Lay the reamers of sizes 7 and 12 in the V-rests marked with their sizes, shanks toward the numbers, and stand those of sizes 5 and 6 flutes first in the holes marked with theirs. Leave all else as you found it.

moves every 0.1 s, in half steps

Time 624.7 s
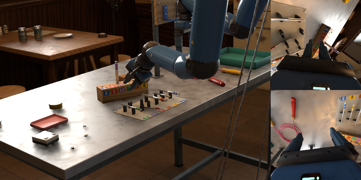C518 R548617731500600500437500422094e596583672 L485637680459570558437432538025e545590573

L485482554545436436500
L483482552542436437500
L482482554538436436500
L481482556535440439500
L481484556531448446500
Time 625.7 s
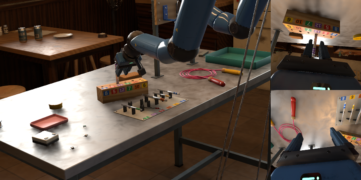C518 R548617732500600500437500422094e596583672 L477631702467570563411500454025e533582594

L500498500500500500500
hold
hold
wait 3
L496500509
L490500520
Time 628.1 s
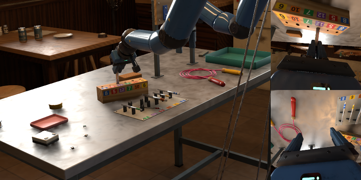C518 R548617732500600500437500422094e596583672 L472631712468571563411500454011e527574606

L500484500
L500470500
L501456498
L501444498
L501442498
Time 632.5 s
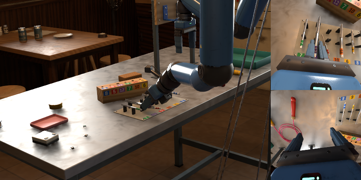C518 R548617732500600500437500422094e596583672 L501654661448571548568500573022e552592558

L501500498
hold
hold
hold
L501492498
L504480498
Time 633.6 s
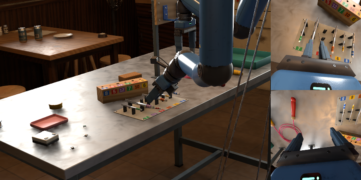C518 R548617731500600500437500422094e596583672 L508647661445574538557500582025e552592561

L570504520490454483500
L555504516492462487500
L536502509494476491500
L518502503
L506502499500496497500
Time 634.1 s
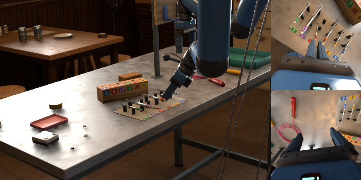C518 R548617732500600500437500422094e596583672 L521647665445581518532501595013e553590575

hold
hold
hold
hold
hold
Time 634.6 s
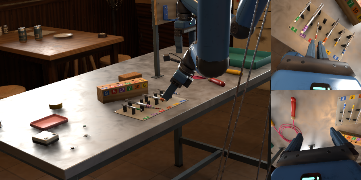C518 R548617732500600500437500422094e596583672 L521648665445582518531500595013e553590575

L500498500
hold
hold
L497498500
L493498502
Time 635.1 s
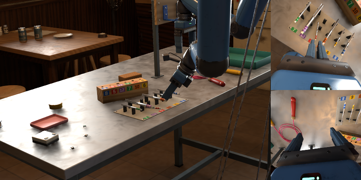C518 R548617731500600500437500422094e596583672 L521647665445582518531500595013e553590575

L486502505500502500500
L481508506
L475520506
L474532508
L474536508
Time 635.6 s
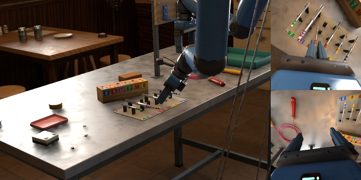C518 R548617731500600500437500422094e596583672 L514653667445582518531500595013e551589577

L477534508
L484526505
L490514503
L496504502
hold
hold
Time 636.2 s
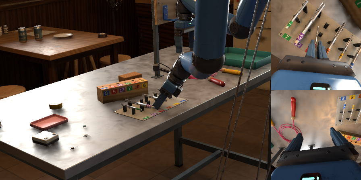C518 R548617732500600500437500422094e596583672 L511658668445582518532500595013e550589580

L500500500500500500487
hold
hold
hold
hold
hold
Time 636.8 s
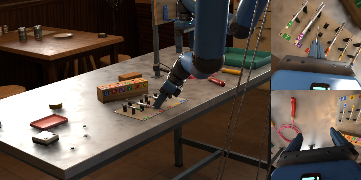C518 R548617732500600500437500422094e596583672 L511658668445582518532500595004e550589581

hold
hold
L501492498
L500484500
L500468500
L500454500
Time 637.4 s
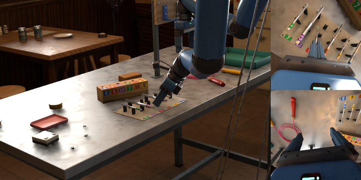C518 R548617732500600500437500422094e596583672 L511654668445582518532500595004e550589579

L499446502501498498500
L495444504506494499500
L483448512517482498500
L470456523532468494500
L458466536550454490500
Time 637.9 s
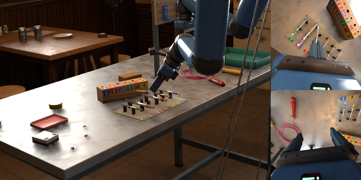C518 R548617731500600500437500422094e596583672 L508640671445581522518486597004e550589579

L448472543562442484500
L442474547568438479500
L438474549575436473500
L438474549577438467500
L440472550576440462500
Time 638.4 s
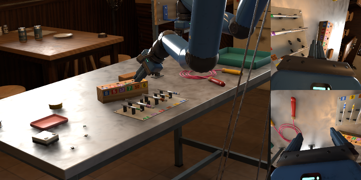C518 R548617732500600500437500422094e596583672 L491632684445573541457433561004e545588583

L440474550575442456500
L440474550574444451500
L440474550571446445500
L440476550569450441500
L445482546565456439500
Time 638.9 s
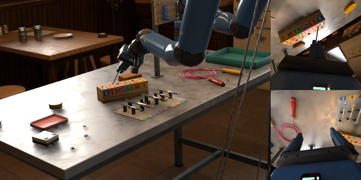C518 R548617732500600500437500422094e596583672 L476626697451565558416447487004e537584591

L450490540557460443500
L463500530542470454500
L477508520527482468500
L487508510515492484500
L498506503
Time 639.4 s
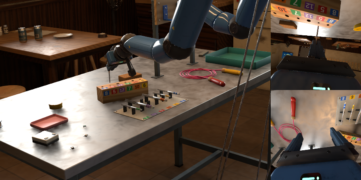C518 R548617732500600500437500422094e596583672 L465626706458558570413499450004e530580596

hold
hold
hold
L500500500
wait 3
L500502500
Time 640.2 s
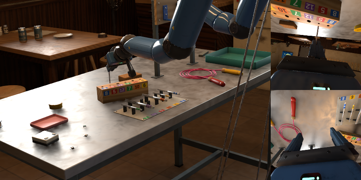C518 R548617732500600500437500422094e596583672 L465626706459557571413500450004e530580596

L500506500498500499500
L500510500
L500510500
L500510500
L500510500
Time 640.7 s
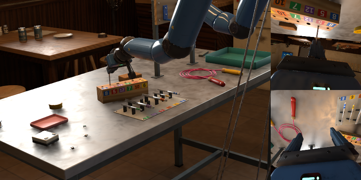C518 R548617732500600500437500422094e596583672 L465629706459558570413500450004e529580597

L500510500
L500510500
L500510500
L500510500
L500510500
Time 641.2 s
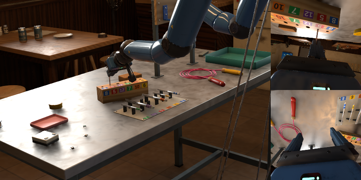C518 R548617732500600500437500422094e596583672 L465632706459558571413500450004e529579598

L500510500
L501510498
L501510498
L500510500
L500510500
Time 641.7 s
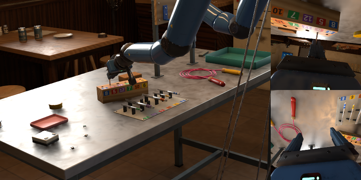C518 R548617732500600500437500422094e596583672 L465635706459558571413500450004e528578599

L501510498
L500510500
L500510500
L500510500
L500510500
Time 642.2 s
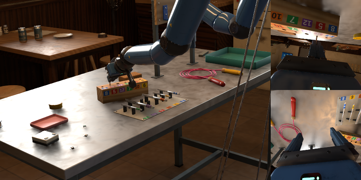C518 R548617732500600500437500422094e596583672 L465638706459558571413500450004e528578600

L500510500
L501510498
L501510498
L500512500498500499500
hold
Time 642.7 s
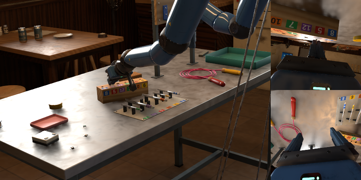C518 R548617732500600500437500422094e596583672 L465641706459558571413500450004e527577601

hold
L501502498500500500514
hold
hold
hold
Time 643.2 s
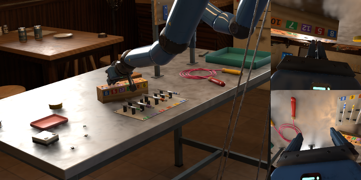C518 R548617732500600500437500422094e596583672 L465641706459558571413500450016e527577601

hold
hold
hold
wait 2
L502498494
L508494486
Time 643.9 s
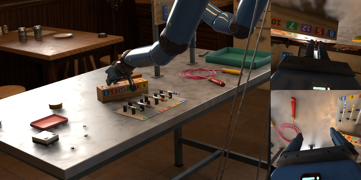C518 R548617732500600500437500422094e596583672 L466641705459558570413500450018e527577600

L516490475498502503500
L525486466494506508500
L538488466486514519500
L546492472478524533500
L554500478466538549500
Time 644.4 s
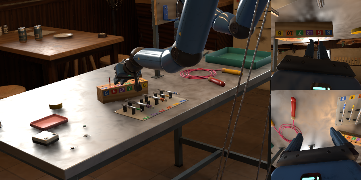C518 R548617731500600500437500422094e596583672 L475639697458560568410476465018e536584589

L559504481456546559500
L562506484452552564500
L565506483449554564500
L566506482448556563500
L566506482447556560500
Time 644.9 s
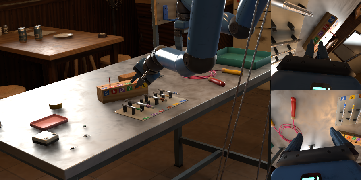C518 R548617732500600500437500422094e596583672 L493640692453564561442426533018e544588581

L566508482446558559500
L566508485446558559500
L566508485445560556500
L565508483444560555500
L565506483443560553500
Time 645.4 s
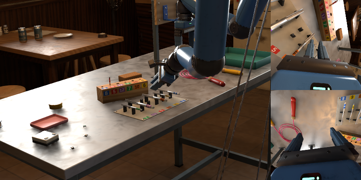C518 R548617732500600500437500422094e596583672 L510642687450567555509441580018e550590577

L565508483444560551500
L559510484448558546500
L552512487454552538500
L538512489465538526500
L525512494477524518500
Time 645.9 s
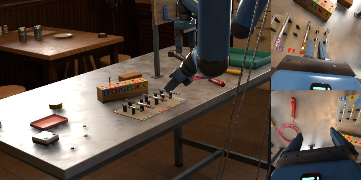C518 R548617732500600500437500422094e596583672 L526645683448570549566496575018e553590576

L512508497488512509500
L503504500
L500502500
hold
hold
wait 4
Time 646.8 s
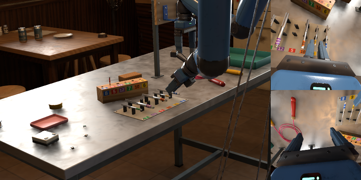C518 R548617732500600500437500422094e596583672 L526646683448571548568500573018e553590576

L496508502
L491516508
L485526514
L482532517
L487528510
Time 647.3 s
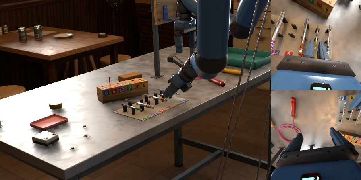C518 R548617732500600500437500422094e596583672 L523653686448571548568500573018e553589580

L494518505
L497510500
hold
L500498500
L500498500500500500482
hold
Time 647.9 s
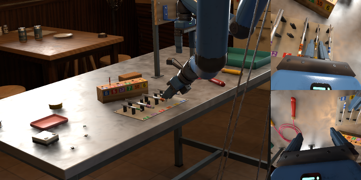C518 R548617731500600500437500422094e596583672 L522654686448571548568500573018e552588582

hold
hold
hold
hold
hold
hold
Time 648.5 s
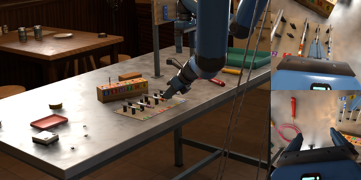C518 R548617732500600500437500422094e596583672 L522654687448571548568500573004e552588582

L500492500
L500484500
L497470500504496498500
L494456505508490493500
L488448516520478480500
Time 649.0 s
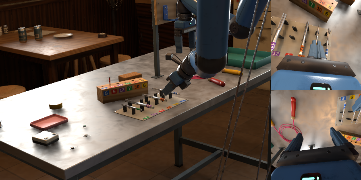C518 R548617732500600500437500422094e596583672 L522648687448571548565496576004e552589580

L480448530534462468500
L473456540544448455500
L468464546551440446500
L467468548551436441500
L467468548551434438500
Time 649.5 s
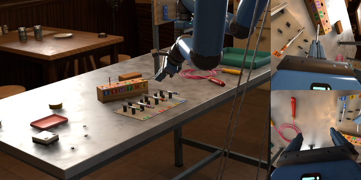C518 R548617732500600500437500422094e596583672 L514637698455571554509444582004e549587587

L466468549551434436500
L466470549549434434500
L466470549547434433500
L466470549544434431500
L467470548541434428500
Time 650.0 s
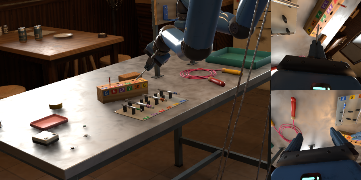C518 R548617732500600500437500422094e596583672 L505628712464571561428438530004e543582598

L467470548538434429500
L468478546536436432500
L472486541531442438500
L480496530523458452500
L486504519514472468500
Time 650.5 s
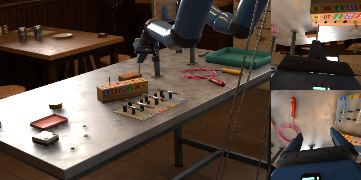C518 R548617732500600500437500422094e596583672 L497624723472571565405488472004e536574610

L494508508508486483500
L499506502
hold
L500500500500500500500
hold
hold
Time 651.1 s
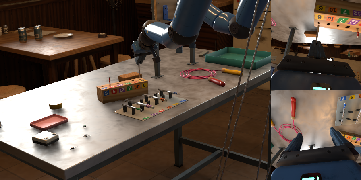C518 R548617732500600500437500422094e596583672 L496625725474571565407500463004e535572611

hold
L501498498
hold
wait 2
L500502500
L503506500
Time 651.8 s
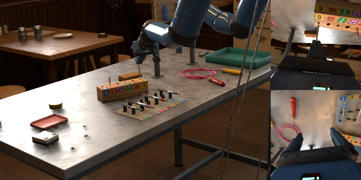C518 R548617732500600500437500422094e596583672 L496625725474571565407500463004e535572611

L503508500
L501510498
L500510500
L500510500
L501510498
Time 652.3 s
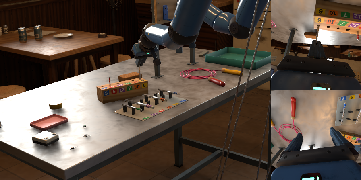C518 R548617732500600500437500422094e596583672 L496628725474571566407500463004e535572611

L501510498
L501512498
L500510500
L500510500
L500510500
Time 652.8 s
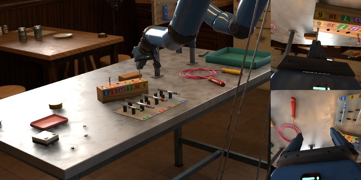C518 R548617732500600500437500422094e596583672 L496631725474571565407500463004e535571612

L501510498
L501510498
L500510500
L500510500
L500508500
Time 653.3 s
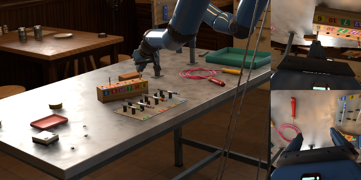C518 R548617732500600500437500422094e596583672 L496635725474571565407500463004e535571613

L500508500
L501510498
L501510498
L500512500
L500510500
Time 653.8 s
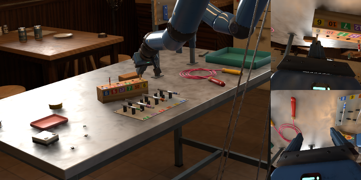C518 R548617732500600500437500422094e596583672 L496638725474571565407500463004e534570614

L500510500
L500510500
hold
L501502498
hold
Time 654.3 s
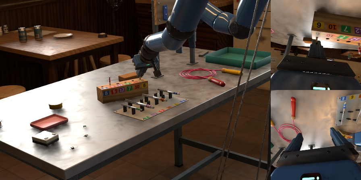C518 R548617732500600500437500422094e596583672 L496640725474571566407500463004e534569615

hold
hold
L500500500500500500515
hold
hold
hold
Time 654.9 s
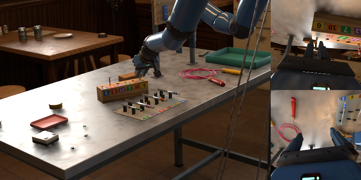C518 R548617732500600500437500422094e596583672 L496640725474571566407500463019e534569616

hold
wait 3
L503496490
L510488477
L517476460
L522464447500500500540
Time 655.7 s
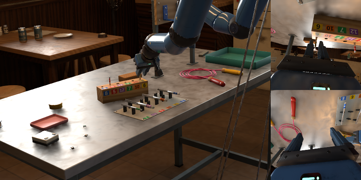C518 R548617732500600500437500422094e596583672 L498637720474571565407500463019e537575608

L525454439500500500540
L527448433500500500540
L523456442500500500540
L515470464500500500540
L508484483500500500538
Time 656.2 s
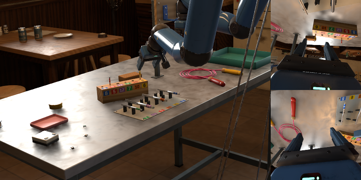C518 R548617731500600500437500422094e596583672 L504626705474571565407500463059e543585590

hold
hold
L500498500
hold
hold
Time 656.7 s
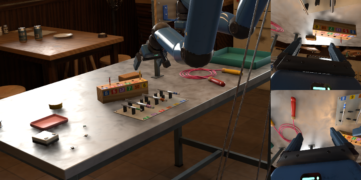C518 R548617732500600500437500422094e596583672 L505625704474571565407500463094e543586589

hold
L500500500
hold
hold
hold
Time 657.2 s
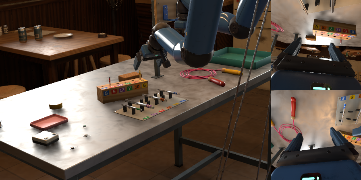C518 R548617732500600500437500422094e596583672 L505625704474571565407500463094e543586589

hold
hold
hold
hold
hold
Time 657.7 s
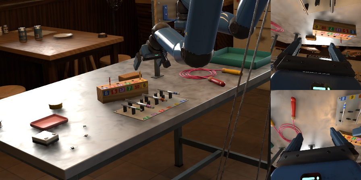C518 R548617731500600500437500422094e596583672 L505625704474571565407500463094e543586589

done
